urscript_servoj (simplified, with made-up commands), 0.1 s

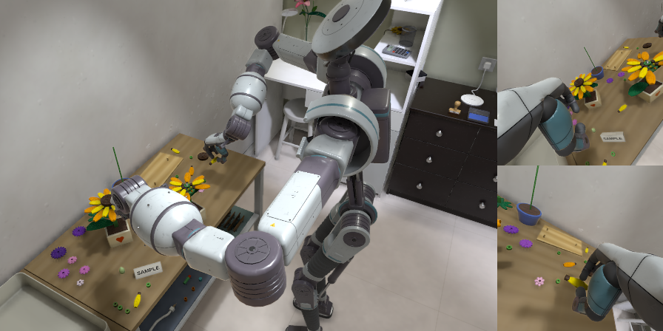R joints 99 40 -121 126 -148 85 -58, 545 -128 140, 2 -3 -100, 93 -37 3, 6, tips 24 38 134, 26 75 136, 9 54 88. L joints 107 84 -104 111 88 -44 -3, 602 439 304, 0 0 -100, -87 49 0, 14, tips 24 -34 133, 26 -82 135, 9 -54 93. Torso joints 545. Base. Camera -27 1146 1271, 24 -73 -64, -95 -31 0
right: servoj([1.7215, 0.7000, -2.1133, 2.2048, -2.5872, 1.4884, -1.0041])
right: rq_move(241)
right: set_thumb([0.024, 0.038, 0.134])
right: set_index([0.026, 0.075, 0.136])
right: set_middle([0.009, 0.054, 0.088])
left: servoj([1.8728, 1.4671, -1.8222, 1.9457, 1.5431, -0.7709, -0.0447])
left: rq_move(225)
left: set_thumb([0.024, -0.034, 0.133])
left: set_index([0.026, -0.082, 0.135])
left: set_middle([0.009, -0.054, 0.093])
set_torso([0.545])
set_base([0.000, 0.000, 0.0000])

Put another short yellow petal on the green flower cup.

right: servoj([1.7744, 0.6431, -2.0698, 2.2299, -2.5125, 1.5052, -1.0549])
right: rq_move(245)
right: set_thumb([0.024, 0.039, 0.133])
right: set_index([0.026, 0.074, 0.135])
right: set_middle([0.009, 0.054, 0.087])
left: servoj([1.8747, 1.4687, -1.8208, 1.9478, 1.5424, -0.7721, -0.0438])
set_torso([0.544])
set_base([0.000, 0.000, -0.0001])
